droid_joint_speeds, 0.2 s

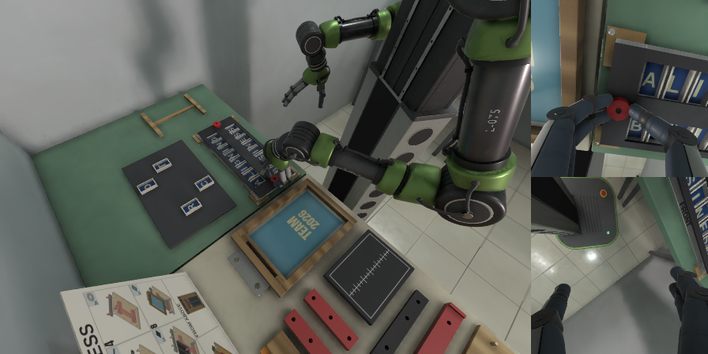R joints 2 -62 143 -1 -109 -3, 80 -222 956, 22 0 -98, 98 0 22, 126, tips 0 -75 146, 12 74 147, -12 74 147. L joints -40 -33 122 13 -51 160, 249 53 888, 0 0 -100, 57 -82 0, 20, tips 0 20 144, 12 -17 145, -12 -18 145. Torso joints 747. Base. Camera 388 499 1534, -14 -57 -81, -98 19 4

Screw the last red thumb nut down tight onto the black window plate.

[0.02, 0.00, 0.00, -0.01, 0.00, -0.02, 0.00, 0.000, 0.000, 0.000, 0.000, 0.000, 0.000, 0.000, 0.000, 0.000, 0.31, 0.08, -0.04, 0.76, -0.44, -1.31, 0.96, 0.000, -0.009, -0.003, 0.000, 0.011, -0.003, 0.000, 0.015, -0.003, 0.000, 0.000, 0.000, 0.00]
